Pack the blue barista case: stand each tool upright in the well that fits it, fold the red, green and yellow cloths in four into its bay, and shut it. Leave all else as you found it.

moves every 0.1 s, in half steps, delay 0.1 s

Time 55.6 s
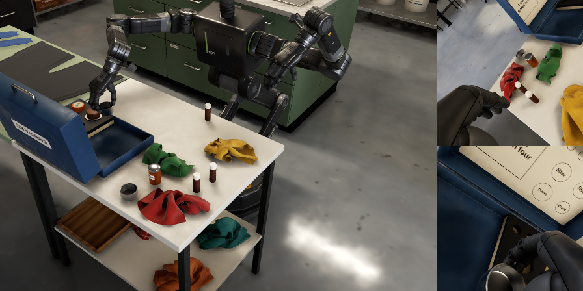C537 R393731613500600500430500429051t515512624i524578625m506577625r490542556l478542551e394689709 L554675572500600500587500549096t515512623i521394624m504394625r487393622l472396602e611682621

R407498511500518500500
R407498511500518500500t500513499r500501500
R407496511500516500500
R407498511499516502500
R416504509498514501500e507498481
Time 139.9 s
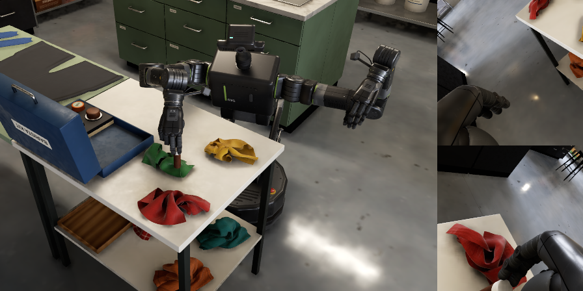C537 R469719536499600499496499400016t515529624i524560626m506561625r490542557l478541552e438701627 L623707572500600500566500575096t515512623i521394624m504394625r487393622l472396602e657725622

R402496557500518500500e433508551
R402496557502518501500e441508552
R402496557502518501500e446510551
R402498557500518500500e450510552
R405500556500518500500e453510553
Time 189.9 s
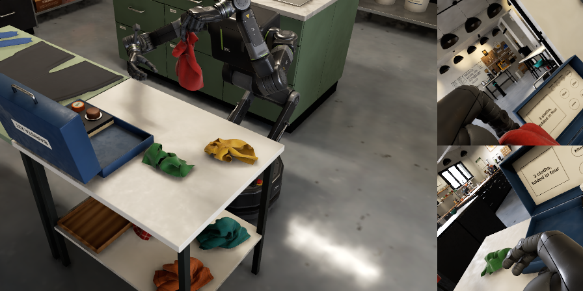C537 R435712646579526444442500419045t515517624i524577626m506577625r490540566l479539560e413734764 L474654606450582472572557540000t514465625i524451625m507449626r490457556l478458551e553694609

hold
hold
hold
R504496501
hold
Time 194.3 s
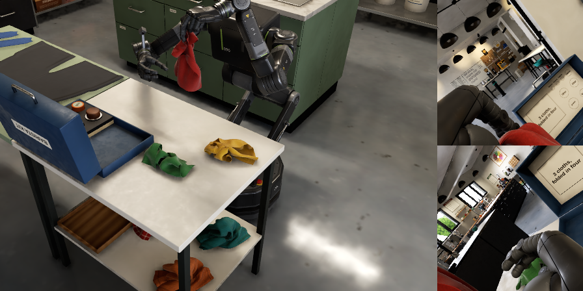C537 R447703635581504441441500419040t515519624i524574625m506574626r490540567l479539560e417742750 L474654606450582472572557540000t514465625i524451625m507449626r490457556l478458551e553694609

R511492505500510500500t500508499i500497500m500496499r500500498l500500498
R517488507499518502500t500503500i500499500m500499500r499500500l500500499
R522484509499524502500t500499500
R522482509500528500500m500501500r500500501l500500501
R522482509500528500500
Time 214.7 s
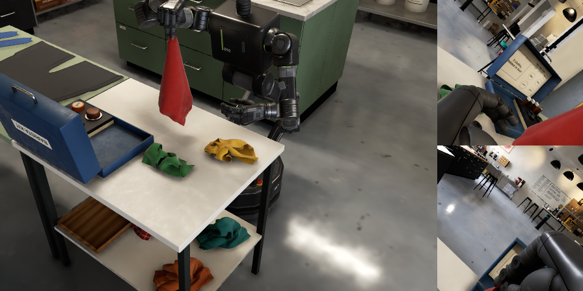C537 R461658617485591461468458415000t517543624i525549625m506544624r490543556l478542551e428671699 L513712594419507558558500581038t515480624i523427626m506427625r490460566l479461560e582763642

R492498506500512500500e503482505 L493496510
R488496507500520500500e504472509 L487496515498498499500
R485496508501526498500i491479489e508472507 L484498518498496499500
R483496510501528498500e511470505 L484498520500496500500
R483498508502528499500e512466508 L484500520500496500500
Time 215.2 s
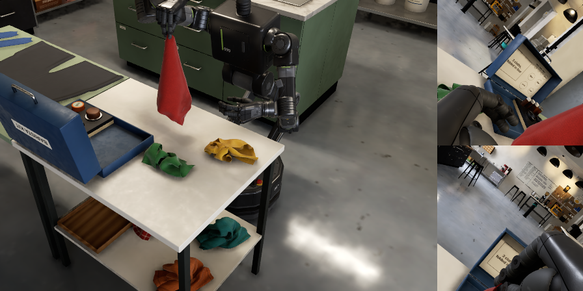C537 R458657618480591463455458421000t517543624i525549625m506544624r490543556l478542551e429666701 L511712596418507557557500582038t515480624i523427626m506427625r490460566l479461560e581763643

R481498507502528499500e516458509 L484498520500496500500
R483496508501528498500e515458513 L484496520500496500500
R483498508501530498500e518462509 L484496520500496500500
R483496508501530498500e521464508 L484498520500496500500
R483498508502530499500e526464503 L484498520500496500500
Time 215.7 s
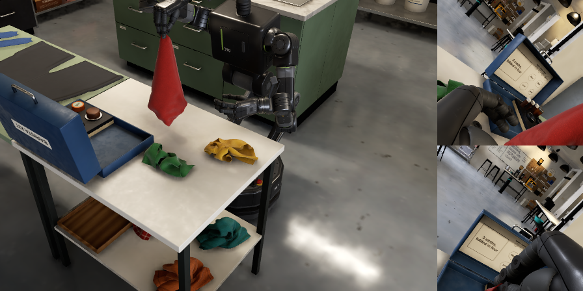C537 R453658619473592471436460434000t517543624i525549625m506543624r490543556l478542551e432657703 L507712601416507553554500584038t515480624i523427626m506427625r490460566l479461560e579766647

R481498507502528499500e526466503 L484498520500496500500
R483496508501528498500e529466502 L484496520500496500500
R481496509500528500500e528468504 L484498520500496500500
R483496508500528500500e531470501 L484498520500496500500
R483498508501528498500e532474497 L484498520500496500500
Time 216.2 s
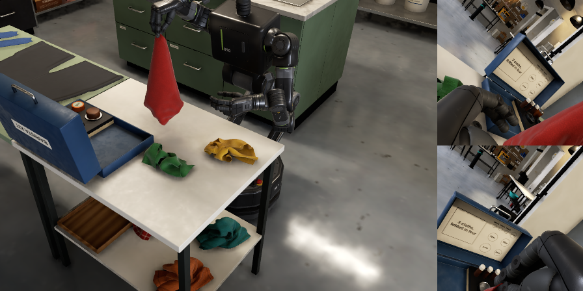C537 R448658620468592479421462452000t517543624i525549625m506543623r490543556l478542551e439648704 L502712605414507550551500586038t515480624i523427626m506427625r490460566l479461560e578768650

R483496508501528498500e535474495 L484496520500496500500
R481498507501528498500e535478494 L484498520498496499500
R481496507501530498500e537480494 L484498520498496499500
R481498507501530498500 L484498520500496500500
R481496507501528498500 L482496520500496500500
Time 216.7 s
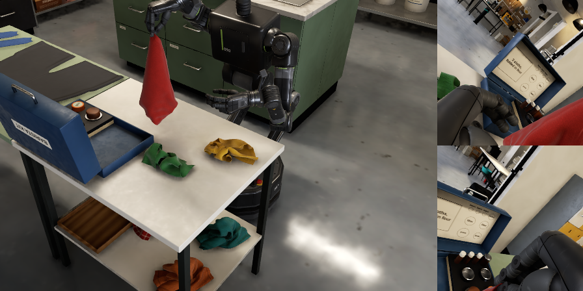C537 R444657622465593489411464474000t517543624i525550626m506542623r490543556l478542551e448642703 L498712609412507547547500588038t515480624i523427626m506427625r490460566l479461560e575770654

R481500507502528499500 L482498520500496500500
R481500507502530499500 L482498520500496500500e499504510
R483498508501528498500 L484498520500496500500e508504509
R486496506500522500500e528502483 L489496516e514502502
R488498507500516500500e524498488 L492498514500498500500e513500500
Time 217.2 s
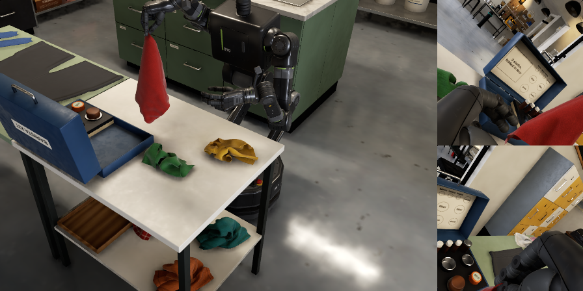C537 R439658623466594498406466496000t518544624i525550626m506542623r490543556l478542551e455643698 L494712614410507544544500590038t515480624i523427626m506427625r490460566l479461560e575771656

R493496504500510500500 Le509500498
hold
hold
hold
hold
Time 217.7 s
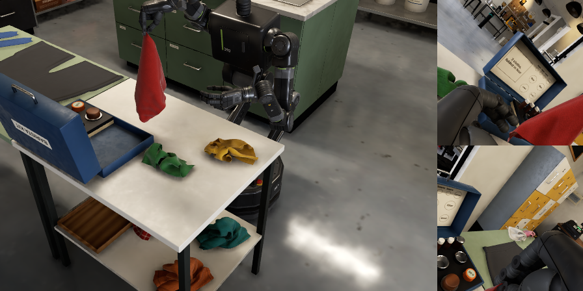C537 R438657623466594501406465501000t518544624i525550626m506542623r490543556l478542551e458643696 L493712615410507543544500590038t515480624i523427626m506427625r490460566l479461560e576771656

R501498504
hold
hold
R499498504
hold
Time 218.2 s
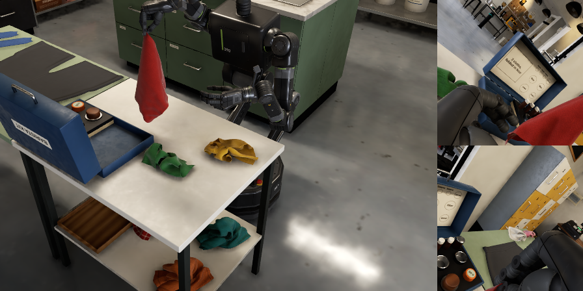C537 R438657623465594501406465501000t518544624i525550626m506542623r490543556l478542551e458643696 L493712614410507543544500590038t515480624i523427626m506427625r490460566l479461560e576771656

hold
hold
hold
hold
hold
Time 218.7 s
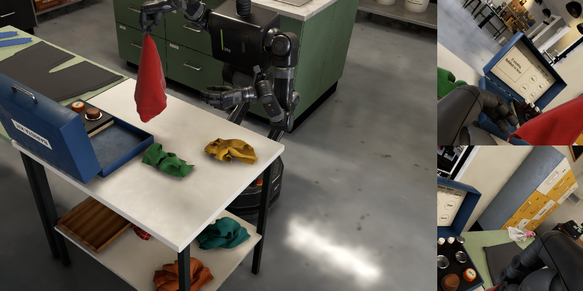C537 R438657623465594501406465501000t518544624i525550626m506542623r490543556l478542551e458643696 L493712614410507543544500590038t515480624i523427626m506427625r490460566l479461560e576771656

hold
hold
hold
hold
hold
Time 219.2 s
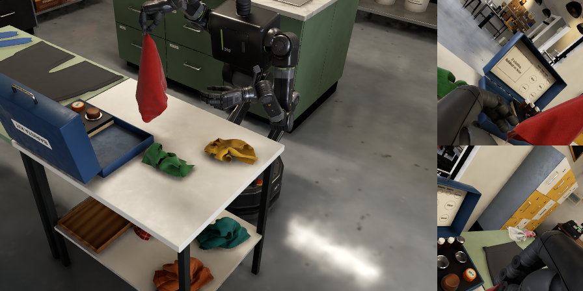C537 R438657623465594501406465501000t518544624i525550626m506542623r490543556l478542551e458643696 L493712614410507543544500590038t515480624i523427626m506427625r490460566l479461560e576771656

hold
hold
hold
hold
hold
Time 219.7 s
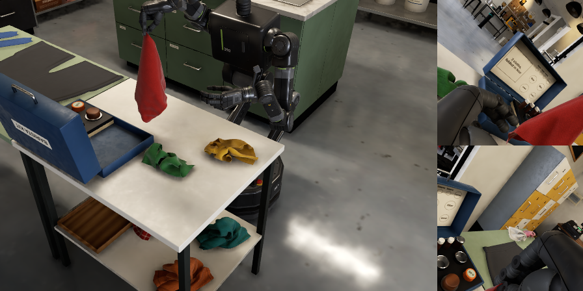C537 R438657623465594501406465501000t518544624i525550626m506542623r490543556l478542551e458643696 L493712614410507543544500590038t515480624i523427626m506427625r490460566l479461560e576771656

hold
hold
hold
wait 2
R499500502 L499498502
Re498494501 Le504492509
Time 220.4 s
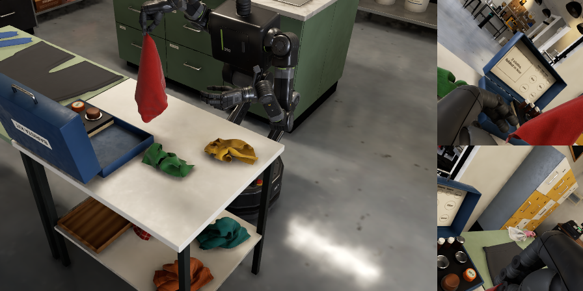C537 R438657623465594501406465501000t518544624i525550626m506542623r490543556l478542551e458643696 L493712614410507543544500590038t515480624i523427626m506427625r490460566l479461560e576771656

Re498488501 L499500502e507486519
Re495484503 Le508480523
R499502504e493486502 L499502504e509480526
Re495482503 Le509476526
Re495478503 Le511472528
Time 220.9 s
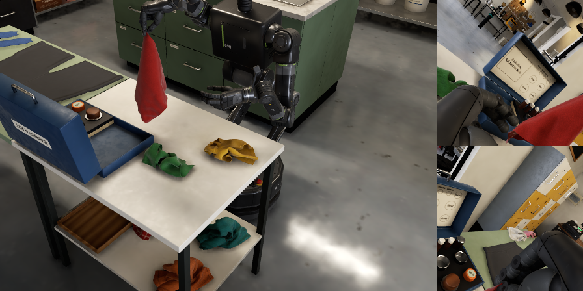C537 R438658623465594501406465501000t518544624i525550626m506542623r490543556l478542551e457640697 L493712614410507543544500590038t515480624i523427626m506427625r490460566l479461560e578767660

R499500504e494478505 Le512468531
Re493474504 Le511464532
Re495474503 Le511460532
Re495474503 Le511458532
Re496474501 Le510458530
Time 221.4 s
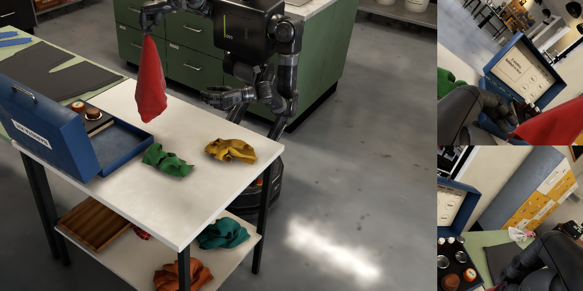C537 R438658623465594501406465501000t518544624i525550626m506542623r490543556l478542551e456633698 L493712614410507543544500590038t515480624i523427626m506427625r490460566l479461560e581758668

Re496474501 Le509458528
Re496472501 Le509458526
Re496472501 Le507458525
Re496472501 Le506458523
Re496474501 Le506458523
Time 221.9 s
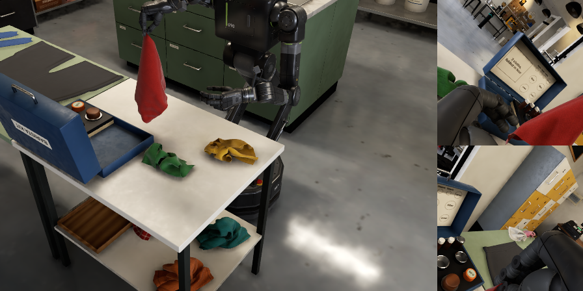C537 R438658623465594501406465501000t518544624i525550626m506542623r490543556l478542551e455626698 L493712614410507544544500590038t515480624i523427626m506427625r490460566l479461560e583747675

R501496504e496474501 L499496504e505458520
Re496474499 Le503458520
Re496476499 Le502462515
Re496480499 Le502468513
Re496484499 Le501474511
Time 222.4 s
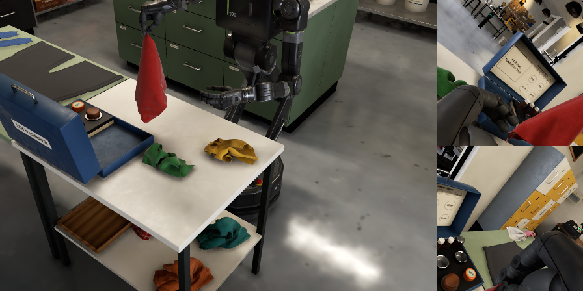C537 R438658623465594501406465501000t518544624i525550626m506542623r490543556l478542551e454620698 L493712615410507544544500590038t515480624i523427626m506427625r490460566l479461560e583737680

Re498486499 Le502478509
Re498488499 Le500482506
hold
R499494504e498494499 L501494502e499492502
Le501496502
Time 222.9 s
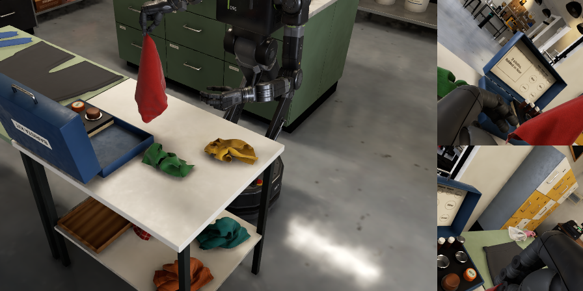C537 R438658623466594501406466501000t518544624i525550626m506542623r490543556l478542551e453617698 L493712614410507543544500590038t515480624i523427626m506427625r490460566l479461560e584731681

hold
L499498504
hold
hold
hold
Le522496488
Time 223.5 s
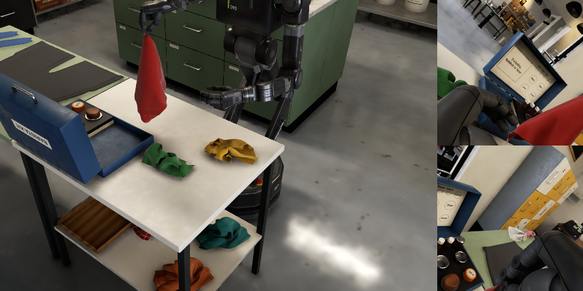C537 R438658623466594501406466501000t518544624i525550626m506542623r490543556l478542551e453616698 L493712614410507543544500590038t515480624i523427626m506427625r490460566l479461560e584731682

Le555488468
Le578480452
R501498502 Le580472446
Le575466443
Le567460442
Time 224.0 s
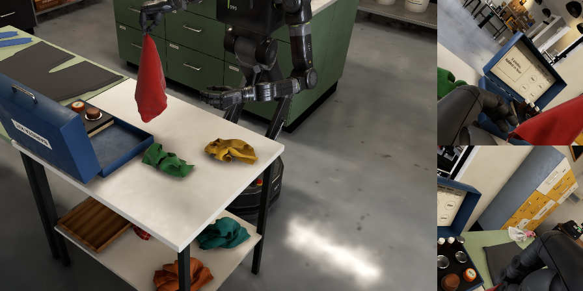C537 R438658623466594501406465501000t518544624i525550626m506542623r490543556l478542551e453616698 L493712614410507544544500590038t515480624i523427626m506427625r490460566l479461560e597727673

Le558456442
Le552454444
Le542454448
Le535456452
Le527458456
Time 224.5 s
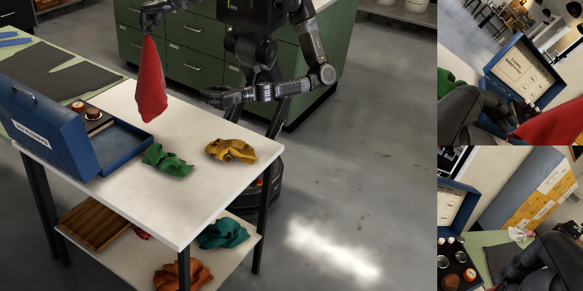C537 R438658623465594501406465501000t518544624i525550626m506542623r490543556l478542551e453616698 L493712614410507543543500590038t515480624i523427626m506427625r490460566l479461560e611716659

Le519464462
Le515468469
Le512472474
Le508476479
Le506480481
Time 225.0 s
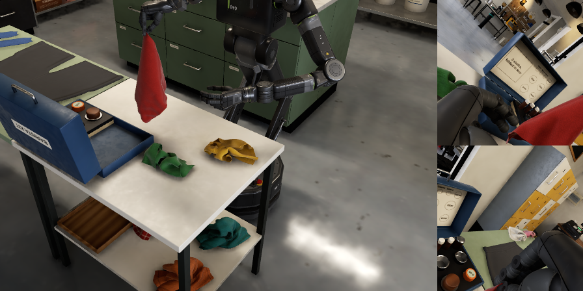C537 R438658623466594501406465501000t518544624i525550626m506542623r490543556l478542551e453616698 L493712614410507543543500590038t515480624i523427626m506427625r490460566l479461560e617707650

Le504482485
L498498506500498500500t500501500i500499500m500499500e504484487
L493494510499494498500
L488494521497488495500
L480488534496480491500
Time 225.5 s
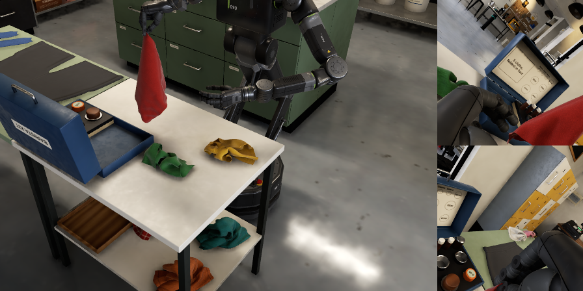C537 R438658623465594501406465501000t518544624i525550626m506542623r490543556l478542551e453616698 L492712615409508541541500591040t515480624i523426626m506426625r490460566l479461560e618702646

L478488541497476489500
L475486545497472489500
L475490545497472489500
L473488544496472486500
L473490544496472486500
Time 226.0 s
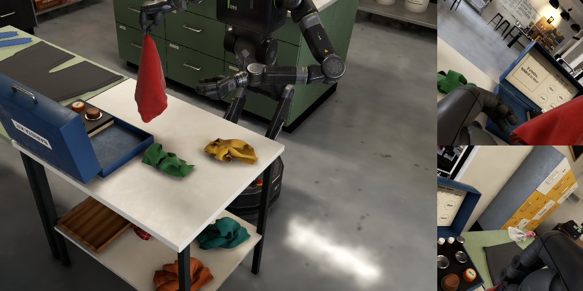C537 R438658623465594501406465501000t518544624i525550626m506542623r490543556l478542551e453616698 L486710624404518519519499598040t515481624i523426626m506426625r490460566l479461560e615700641

L471488542498472487500
L472490540500472487500
L470490537500474487500
L470490537500472485500
L469490537502472486500
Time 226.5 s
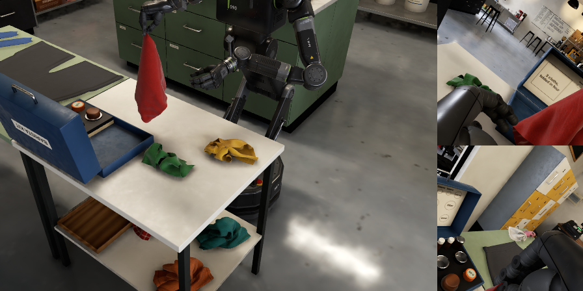C537 R438658623466594501406466501000t518544624i525550626m506542623r490543556l478542551e453616698 L479709633405529496495500600040t515481624i523426626m506426625r490460566l479461560e600708643

L469490537501472488500
L469492535501472488500
L472490533501474488500
L475492528501478490500
L483494522500484492500
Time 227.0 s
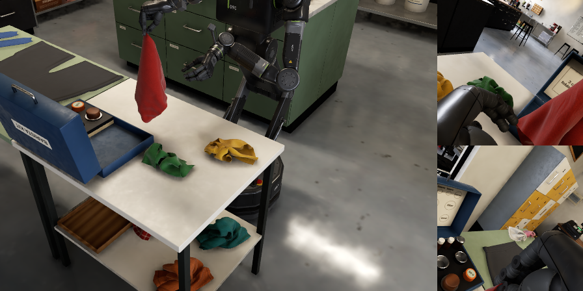C537 R438658623466594501406466501000t518544624i525550626m506542623r490543556l478542551e453616698 L471707641412540474472500596040t515481624i523426626m506426625r490460566l479461560e576718652

L492496512
hold
hold
hold
hold
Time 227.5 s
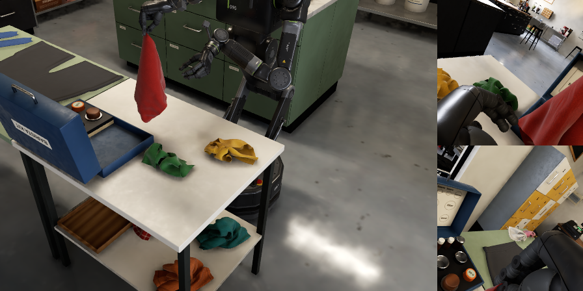C537 R438658623466594501406466501000t518544624i525550626m506542623r490543556l478542551e453616698 L470707643415542470467501594040t515481624i523426626m506426625r490460566l479461560e568719655

hold
L500498500
hold
hold
hold
L496500501499494502500t500506500i500494500m500494500
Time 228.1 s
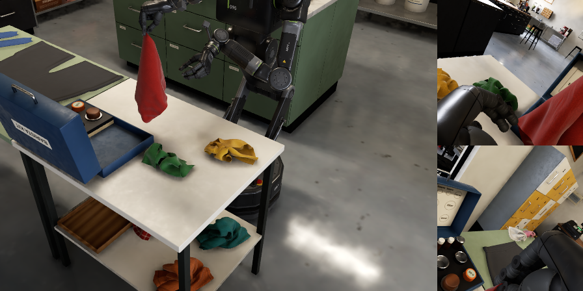C537 R438658623466594501406466501000t518544624i525550626m506542623r490543556l478542551e453616698 L470707642415542470467501594040t515481624i523426626m506426625r490460566l479461560e568719655

L488502499499488504500t500508500i500492500m500492500
L480506498496482507500
L474508497493478508500
L471508498493476510500
L470506497494474513500
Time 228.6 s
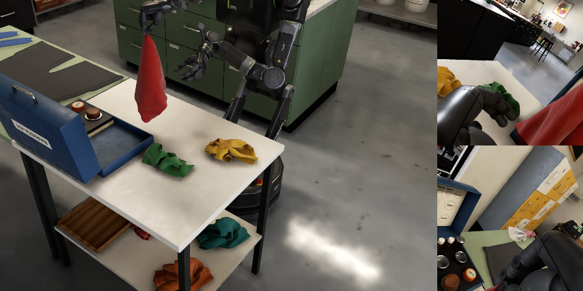C537 R438658623466594501406466501000t518544624i525550626m506542623r490543556l478542551e453616698 L465708641418537457454501589055t515488624i523418626m506418625r490460566l479461560e562720659

L470506495495474511500
L473506494493474510500
L478506496493480508500
L484504499496486505500e469490508
L492500500499492504500e480490496
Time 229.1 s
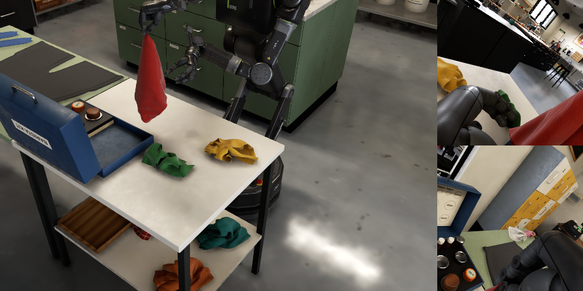C537 R438658624466594501406466501000t518544624i525550626m506542623r490543556l478542551e453616698 L459710638425527439437501578056t515488624i523418626m506418625r490460566l479461560e550720667

hold
hold
hold
L496500499t500498500m500501500
L492502493t500492500i500503500m500503500r500500499l500500499e489488488
L483504487500498500500t500498500i500502500m500502500l500500499e481480478
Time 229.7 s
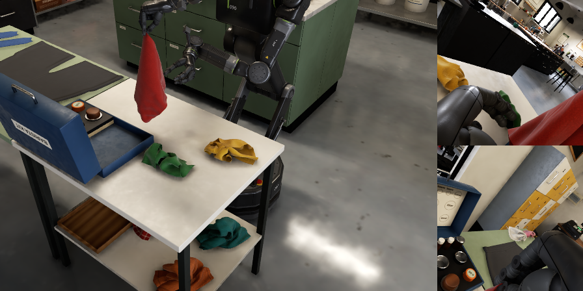C537 R438658624466594501406466501000t518544624i525550626m506542623r490543556l478542551e453616698 L458710638427526437435500576055t515488624i523418626m506418625r490460566l479461560e548718667

L480504482500496500500t500495500i500503500m500503500e475474472
L478506481t500502500i500501500m500501500l500500501e474472476
L478504483500498500500r500500501e476472476
L481502486500498500500e478476483
L488502490e482482489
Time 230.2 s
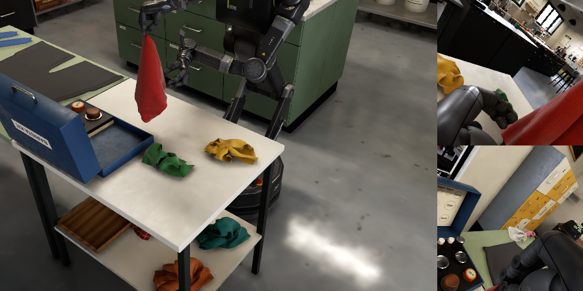C537 R438657623466594501406466501000t518544624i525550626m506542623r490543556l478542551e453616698 L452712633428526436433500575049t515485624i523421626m506421625r490460566l479461560e542712661

L495498494e492490493
hold
hold
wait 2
Lt500497500i500503500m500503500
Lt500495500i500505500m500505500
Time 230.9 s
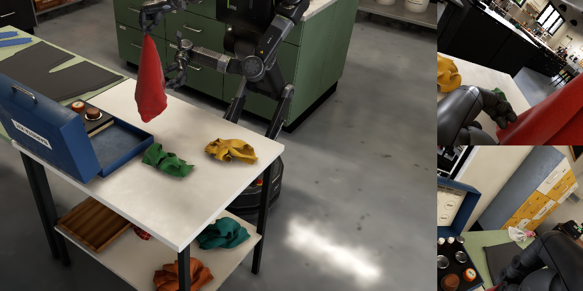C537 R438658624466594501406466501000t518544624i525550626m506542623r490543556l478542551e453616698 L451712632428526435433500574050t515485624i523421626m506421625r490460566l479461560e540710659

Li500505500m500505500
Lt500496500i500506500m500505500
Lt500496500i500506500m500505500
Lt500496500i500506500m500505500
Lt500496500i500506500m500505500
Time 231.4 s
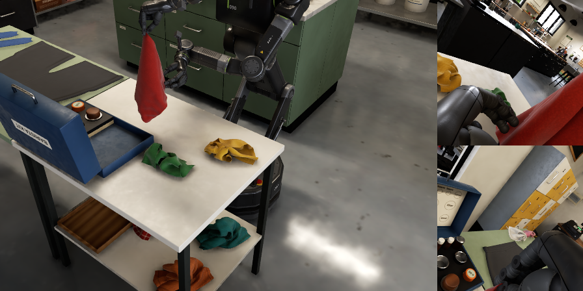C537 R438658624466594501406466501000t518544624i525550626m506542623r490543556l478542551e453616698 L451712632428526435433500574036t515479624i523429626m506429625r490460566l479461560e540710659

Lt500496500i500506500m500505500
Lt500495500i500506500m500505500
Lt500495500i500506500m500505500
Lt500495500i500506500m500505500
Lt500495500i500506500m500505500
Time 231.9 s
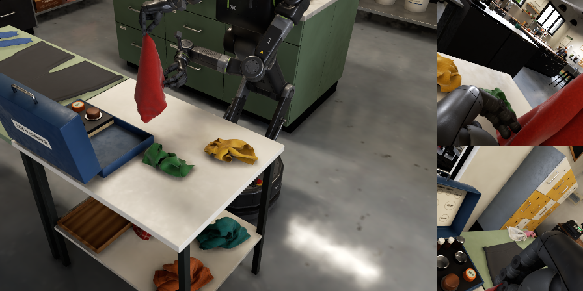C537 R438658624466594501406466501000t518544624i525550626m506542623r490543556l478542551e453616698 L451712632428526435433500574020t515473625i523438626m506437625r490460566l479461560e540710659

Lt500495500i500506500m500505500
Lt500495500i500507500m500505500
Lt500495500i500507499m500505500
Lt500495500i500508498m500505500
Lt500495500m500505500
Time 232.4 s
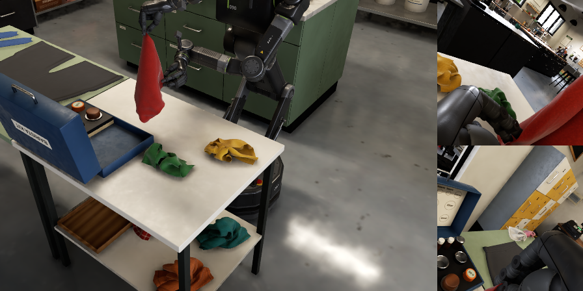C537 R438658624466594501406466501000t518544624i525550626m506542623r490543556l478542551e453616698 L451712632428526435433500574004t515465625i524448626m506445626r490460566l479461560e540710659

Lt500494500m500506500
Lt500492499m500506499
Lt500488496i498505498m500505497r500500499l500500499
Lt503472488i495513494m499513492r500500497l500500497
Lt505458478i493520490m497520487l501500497
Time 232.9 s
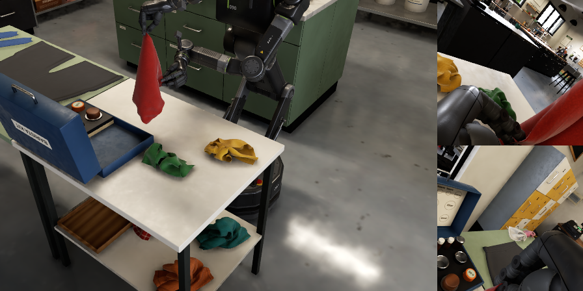C537 R438658624466594501406466501000t518544624i525550626m506542623r490543556l478542551e453616698 L451712632428526435433500574000t515464626i525450626m507449627r490460566l479461560e540710659

Lt506456475i492521489m499521487r500500497
Li492522489r500500497l501499497
Lr500500497
Lr500500497l500500498
Lt506456475m498519487r500500497l500500498
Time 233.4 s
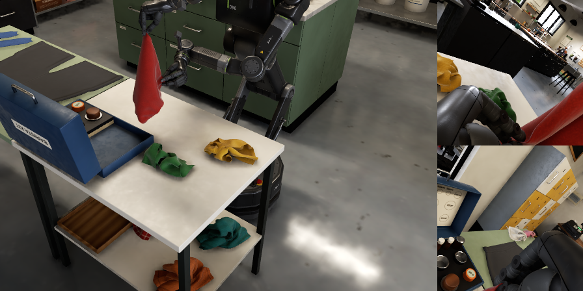C537 R438658624466594501406466501000t518544624i525550626m506542623r490543556l478542551e453616698 L451712632428526435433500574000t515462625i525451625m506452625r490460561l479460555e540710659

Ll500500498
Lr500499498l500499498
Lr500499498l500499498
hold
Lr500499499l500499499
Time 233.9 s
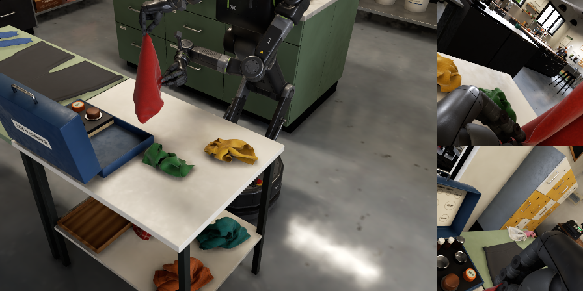C537 R438658624466594501406466501000t518544624i525550626m506542623r490543556l478542551e453616698 L451712632428526435433500574000t516462625i525451625m506451625r490459558l478459552e540710659

hold
Lr499498499
hold
hold
hold
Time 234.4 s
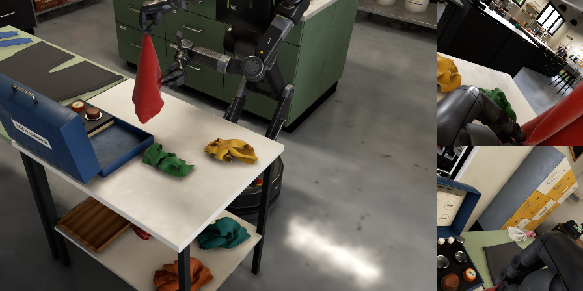C537 R438658624466594501406466501000t518544624i525550626m506542623r490543556l478542551e453616698 L451712632428526435433500574000t516462625i525451625m506451625r490458556l478458551e540710659

hold
hold
hold
hold
hold
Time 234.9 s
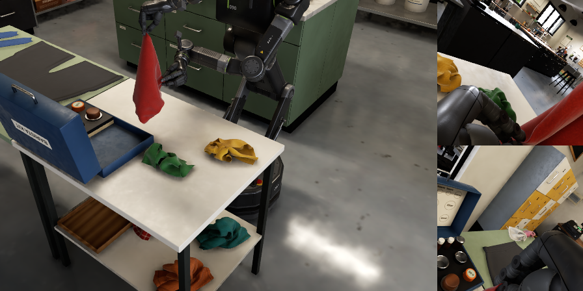C537 R438658624466594501406466501000t518544624i525550626m506542623r490543556l478542551e453616698 L451712632428526435433500574000t516462625i525451625m506451625r490457556l478458551e540710659

hold
hold
hold
hold
R503498505500498500500 L506496500500506500500
R503498505501494498500 L514494496499514502500e533514487
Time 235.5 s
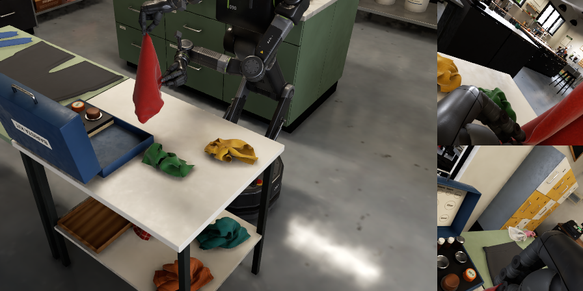C537 R438658624466594501406466501000t518544624i525550626m506542623r490543556l478542551e453616698 L451712632428526435433500574000t516462625i525451625m506451625r490457556l478458551e540710659

R502498507499490496500 L523492492499524504500e558522479
R504498509499488496500 L528490489499530504500e574518467
R504496509499486496500 L531488488496534505500
R504498509501486496500 L531488488496534505500
R502500509500486494500 L530488490496534505500
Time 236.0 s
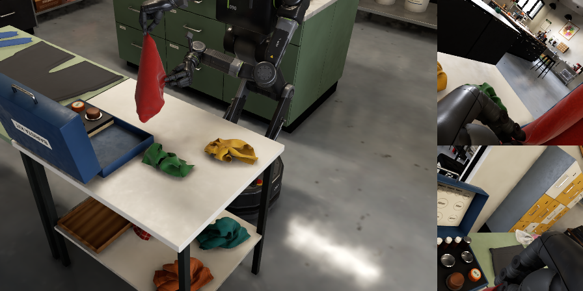C537 R438658625468595498405468493000t517544624i525550626m506542623r490543556l478542551e449615702 L455710630416524451450500586000t516462625i525451625m506451625r490457556l478458551e554713652

R501500511500488494500 L530488490499534504500
R501498511499486496500 L528488489499534504500
R501498511501486496500 L529486487499534504500
R501498511501486496500 L529486487498534506500e578462454
R503500511502486494500 L529488487498534506500
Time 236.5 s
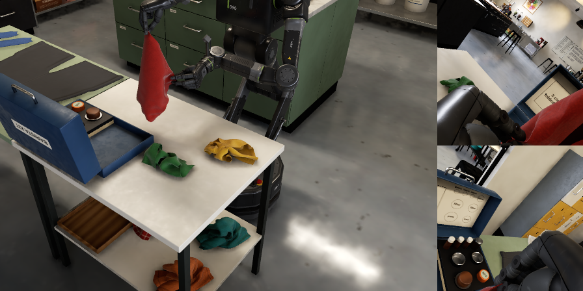C537 R439658627473596495406472481000t517544624i525549625m506542623r490543556l478542551e443614707 L462708628404520478478500597000t515462625i525450626m506451625r490457556l478458551e575709641

R502502513502482494500 L527488487499536504500
R504506516502480494500 L527486487499536502500e569446462
R503506520502480494500 L528484483499534502500e567440463
R505506520502478494500 L528486483499534502500
R505506520502478494500 L525488484499534502500
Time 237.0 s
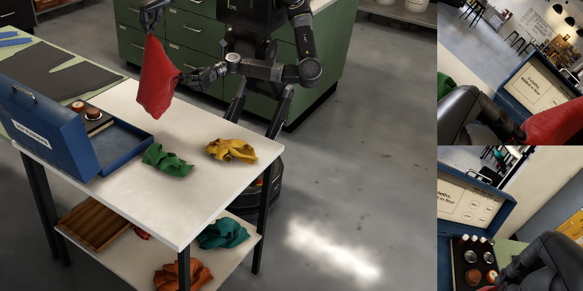C537 R440659630478597492409477467000t517544624i525549625m506543623r490543556l478542551e437613713 L469704625402516508508500600000t515461625i525450626m506451625r490457556l478458551e593697631

R505508520502478494500 L525486484499536502500
R503508520502478494500 L525486484501536502500
R503506518501480496500e479500529 L525484484501534502500e536464492
R502504515501484496500 L520486487499528502500e524474495
R502502513503488497500 L514492494500520500500e515488500
